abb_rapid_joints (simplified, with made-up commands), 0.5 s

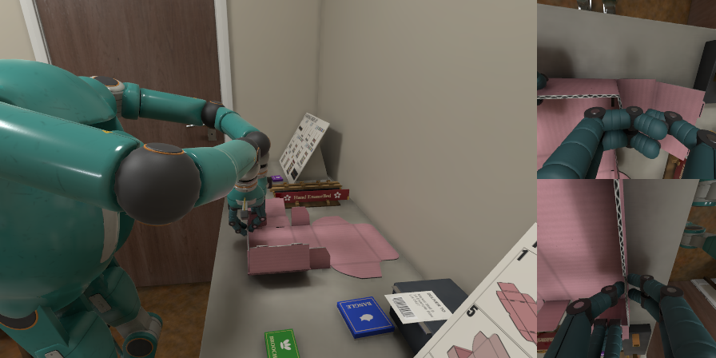R joints 78 37 -74 98 81 -67 -104, 424 19 54, 0 31 -95, -100 0 0, 1, tips 0 -9 146, 12 8 147, -12 9 147. L joints 79 38 -76 91 75 -91 -21, 456 116 36, -1 17 -98, 1 98 17, 0, tips 0 31 129, 12 23 95, -12 22 97. Torso joints 482. Base. Camera 430 -646 425, 8 94 -33, 100 -9 -2
T_ROB_R: MoveAbsJ [78.0,37.0,-74.4,98.0,80.9,-66.7,-104.4], v10, fine, tool0;
T_ROB_R: g_MoveTo 0.7;
T_ROB_R: Set_thumb [0.0,-9.3,145.7];
T_ROB_R: Set_index [11.5,8.3,147.3];
T_ROB_R: Set_middle [-11.5,8.8,147.0];
T_ROB_L: MoveAbsJ [78.6,38.3,-75.9,91.3,75.0,-90.5,-21.0], v10, fine, tool0;
T_ROB_L: g_MoveTo 0.0;
T_ROB_L: Set_thumb [0.0,30.8,129.3];
T_ROB_L: Set_index [11.5,23.5,95.0];
T_ROB_L: Set_middle [-11.5,22.1,97.3];
Set_torso [481.6];
Set_base [0.0,0.0,0.0];

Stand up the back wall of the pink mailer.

T_ROB_R: MoveAbsJ [78.1,37.0,-74.4,97.9,80.9,-66.7,-104.5], v10, fine, tool0;
T_ROB_R: g_MoveTo 0.2;
T_ROB_R: Set_thumb [0.0,19.0,127.2];
T_ROB_R: Set_index [11.5,-15.0,133.8];
T_ROB_R: Set_middle [-11.5,-16.0,133.7];
T_ROB_L: MoveAbsJ [78.2,38.2,-76.4,91.3,74.4,-90.3,-20.7], v10, fine, tool0;
T_ROB_L: Set_thumb [0.0,30.8,129.7];
T_ROB_L: Set_index [11.5,18.5,102.7];
T_ROB_L: Set_middle [-11.5,22.3,97.0];
